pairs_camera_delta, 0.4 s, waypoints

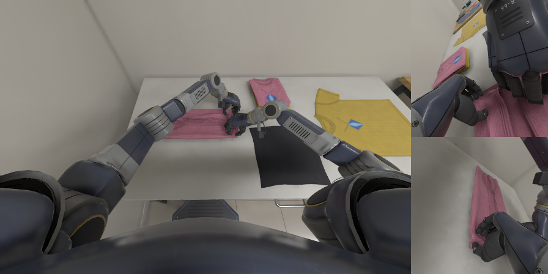R 142 -19 692, 0 50 87, -94 -29 17, 22, tips 16 31 123, 21 66 124, 4 69 124, -12 67 122, -28 69 109. L 136 -134 757, 1 50 87, -98 15 -8, 31, tips 15 -23 124, 21 -69 126, 4 -69 125, -13 -69 122, -28 -70 109. Base. Head 0 60. Camera 1408, 0 -50 -87

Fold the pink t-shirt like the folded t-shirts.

R: position x=-5 y=+1 z=+3 rotation rx=+0.0 ry=-0.3 rz=+0.2 grip=-22 thumb thumb_x=+3 thumb_y=+26 thumb_z=-10 index index_x=+0 index_y=-17 index_z=-5 middle middle_x=+0 middle_y=-11 middle_z=-2 ring ring_x=+0 ring_y=-6 ring_z=+0 little little_x=+0 little_y=-7 little_z=+0 | L: position x=-6 y=+2 z=+3 rotation rx=-0.2 ry=-0.3 rz=-0.1 grip=-15 thumb thumb_x=+0 thumb_y=-7 thumb_z=+0 index index_x=+0 index_y=+10 index_z=+0 middle middle_x=+0 middle_y=+8 middle_z=+0 ring ring_x=+0 ring_y=+9 ring_z=+0 little little_x=+1 little_y=+7 little_z=+0 | base forward=+0 left=+0 turn_left=+0.0 | head pan=+0.1 tilt=-0.1
